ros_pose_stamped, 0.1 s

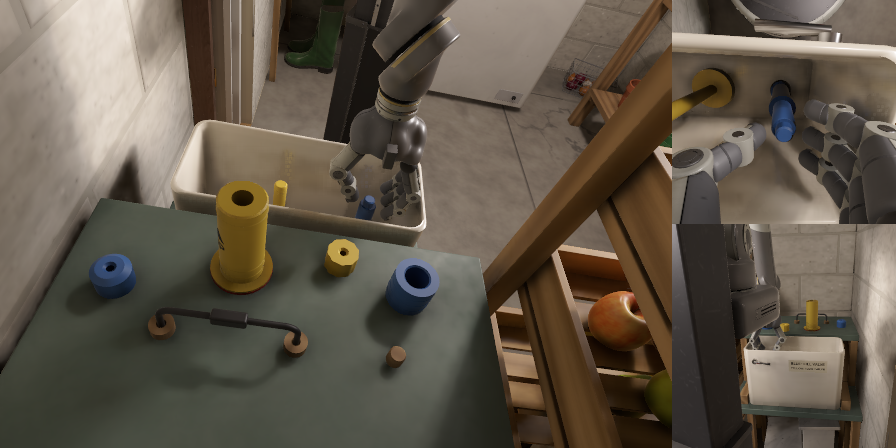R 454 115 872, -1 4 -100, -28 96 4, 38, tips 0 -31 176, 30 29 178, 0 30 178, -30 29 178. Camera 980 145 1392, -64 -9 -76, -34 92 17
pose: {position: {x: 0.4538, y: 0.1148, z: 0.8723}, orientation: {x: 0.143, y: -0.990, z: -0.019, w: 0.004}}
gripper: {position: 0.0377}
thumb: {thumb_x: 0.0000, thumb_y: -0.0313, thumb_z: 0.1755}
index: {index_x: 0.0303, index_y: 0.0286, index_z: 0.1779}
middle: {middle_x: 0.0000, middle_y: 0.0297, middle_z: 0.1778}
ring: {ring_x: -0.0303, ring_y: 0.0286, ring_z: 0.1779}

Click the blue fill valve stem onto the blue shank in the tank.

pose: {position: {x: 0.4541, y: 0.1149, z: 0.8883}, orientation: {x: 0.143, y: -0.989, z: -0.019, w: 0.005}}
gripper: {position: 0.0190}
thumb: {thumb_x: 0.0000, thumb_y: -0.0221, thumb_z: 0.1755}
index: {index_x: 0.0303, index_y: 0.0189, index_z: 0.1779}
middle: {middle_x: 0.0000, middle_y: 0.0207, middle_z: 0.1777}
ring: {ring_x: -0.0303, ring_y: 0.0189, ring_z: 0.1779}
